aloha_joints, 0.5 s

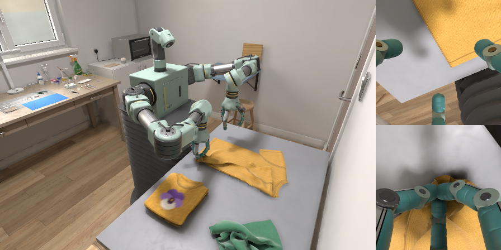R joints 87 31 -91 135 -133 118 140, 335 -125 822, 0 -10 -100, -26 96 -10, 0, tips 0 -8 144, 7 1 142, -7 5 143. L joints 102 30 -91 123 -113 107 -32, 387 96 912, 0 0 -100, 1 -100 0, 87, tips 0 52 147, 45 -26 147, -44 -25 146. Torso joints 256. Base. Camera 789 -846 1483, -50 71 -50, 82 57 -2
[1.786, 0.528, -1.592, 2.139, -1.970, 1.876, -0.557, 0.61, 0.000, 0.052, 0.147, 0.045, -0.026, 0.147, -0.044, -0.025, 0.146, 1.513, 0.538, -1.592, 2.354, -2.313, 2.052, 2.441, 0.00, 0.000, -0.008, 0.144, 0.007, 0.001, 0.142, -0.007, 0.005, 0.143, 0.256, 0.000, 0.000, 0.000]

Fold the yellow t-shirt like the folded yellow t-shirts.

[1.772, 0.535, -1.677, 1.841, -1.988, 1.834, -0.789, 0.46, 0.000, 0.041, 0.146, 0.034, -0.020, 0.147, -0.035, -0.020, 0.146, 1.558, 0.425, -1.622, 2.313, -2.295, 2.132, 2.470, 0.10, 0.000, 0.010, 0.132, -0.016, -0.009, 0.125, 0.016, -0.009, 0.125, 0.256, 0.000, 0.000, 0.000]
